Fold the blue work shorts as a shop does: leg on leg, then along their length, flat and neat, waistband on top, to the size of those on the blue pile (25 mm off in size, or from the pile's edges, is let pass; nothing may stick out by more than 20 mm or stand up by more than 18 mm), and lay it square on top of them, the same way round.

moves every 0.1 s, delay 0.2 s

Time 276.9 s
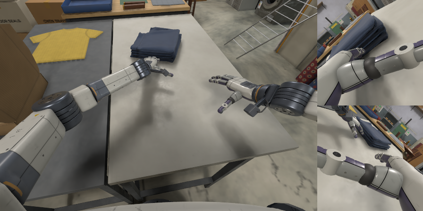C552 R564609344486595528457469585096t622501532i526632609m504639614r484633608l464619590e639554254 L493631409507594533481534408096t622498532i525367608m507365617r485366608l465382591e429585310 E497552

L486500500500498500500 B500500490
L485500499500498500500 B500500489
L484500499500498500500 B500500488
L483500498500497500500 B500500487
L481500498500497500500e487498497 B500500487
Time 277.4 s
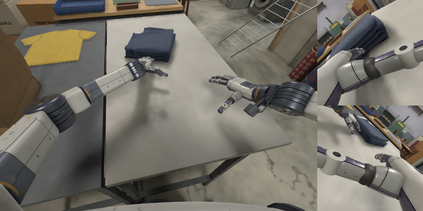C552 R564609344486595528457469585096t622501532i526632609m504639614r484633608l464619590e639554254 L486631409506594534484534407096t622498532i525367608m507365617r485366608l465382591e424585308 E497552

L480501498500497500500 B500500486
L479500498500497500500 B500500485
L478501497500497500500 B500500484
L477500497500496500500 B500500483
L477500496500496500500 B500500483
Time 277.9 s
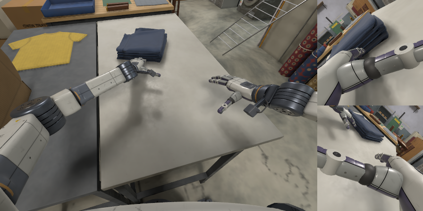C552 R564610344486595528457469585096t622501532i526632609m504639614r484633608l464619590e639554255 L475632408504594534490534407096t622498532i525367608m507365617r485366608l465382591e416586305 E497552

L476500496500496500500 B500500482
L475500495500497500500 B500500482
L474500495500496500500e482497493 B500500481
L473500494500496500500 B500500480
L472499493499496500500 B500500479
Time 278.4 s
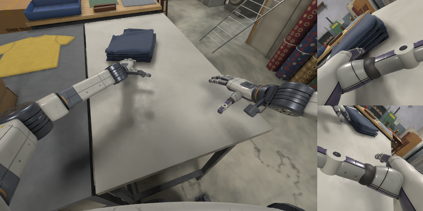C552 R564610344486595528457469585096t622501532i526632609m504639614r484633608l464619590e639554255 L461632405502594534496534406096t622498532i525367608m507365617r485366608l465382591e408587301 E497552

L471500493499495500500 B500500479
L472500493500495500500 B500500479
L471501492500496500500 B500500478
L470501491500496500500 B500500477
L470500490500495500500e481496486 B500500477
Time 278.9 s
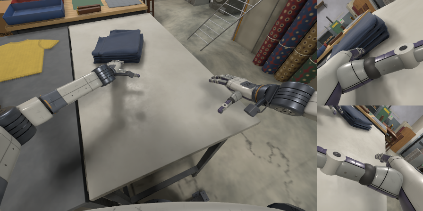C552 R564609344486595528457469585096t622501532i526632609m504639614r484633608l464619590e639554255 L446631402499594534504534406096t622498532i525367608m507365617r485366608l465382591e398586296 E497552

L470499489500495500500 B500500477
L470500489500495500500 B500500476
L469501488500495500500 B500500476
L469500487500495500500 B500500476
L469500486500495500500 B500500475
